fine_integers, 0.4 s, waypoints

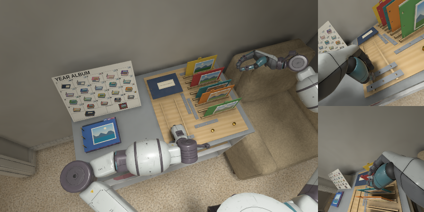R 849 -329 259, -11 93 -34, 98 4 -19, 12, tips 21 41 154, 30 74 155, 6 74 155. L 592 70 59, 1 -1 -100, -100 -8 -1, 13, tips 22 -41 154, 30 -74 154, 6 -75 154. Base. Camera 320 239 1080, 43 -9 -90, -22 -98 0
84862,-32915,25900,-14843,-13592,-8293,1250,2126,4135,15356,2967,7421,15480,575,7429,15465,59219,6983,5862,-23121,21248,-168,1300,2151,-4129,15365,2958,-7445,15422,607,-7492,15406,0,0,0

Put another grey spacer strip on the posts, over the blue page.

85009,-34578,15654,-13678,-14885,-10014,1255,2123,4147,15355,2964,7487,15474,573,7423,15468,59251,6996,5800,-23122,21249,-145,1281,2155,-4136,15281,2956,-7451,15421,529,-7518,15470,11,2,1
